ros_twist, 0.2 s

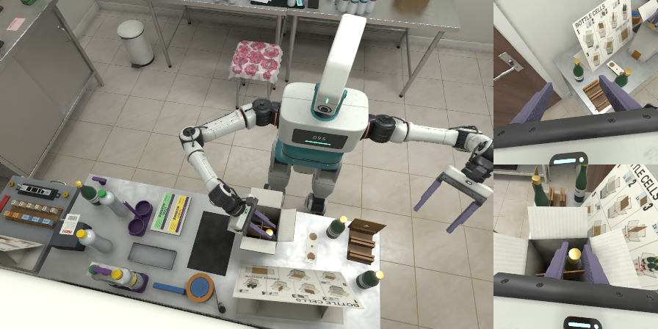R 506 -134 218, 14 70 -70, 98 -19 0, 33. L 414 382 374, 61 -35 -71, -50 -87 0, 100. Base. Camera 828 -133 1315, -47 -11 -88, -19 98 -2

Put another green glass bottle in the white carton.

right_twist: {linear: {x: -0.033, y: 0.066, z: 0.170}, angular: {x: 0.01, y: 0.00, z: 0.01}}
right_gripper: {position: 0.036}
left_twist: {linear: {x: 0.000, y: 0.000, z: 0.000}, angular: {x: 0.00, y: 0.00, z: 0.00}}
left_gripper: {position: 0.100}
cmd_vel: {linear: {x: 0.000, y: 0.000}, angular: {z: 0.00}}
